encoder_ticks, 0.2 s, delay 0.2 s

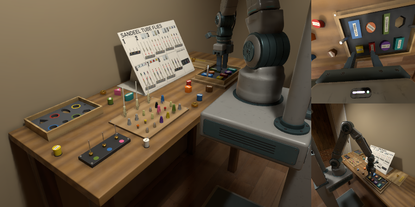R joints 44 24 -4 129 1 29 -43, 309 -279 78, -4 0 -100, -9 -100 0, 45. Torso joints 562. Base. Camera -131 835 480, 54 -71 -46, -80 -60 -3
2546,2317,2000,3518,2055,2375,1561,45,562,0,0,2048

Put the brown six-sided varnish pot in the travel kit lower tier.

2352,2282,1956,3594,2060,2423,1863,45,562,0,0,2048
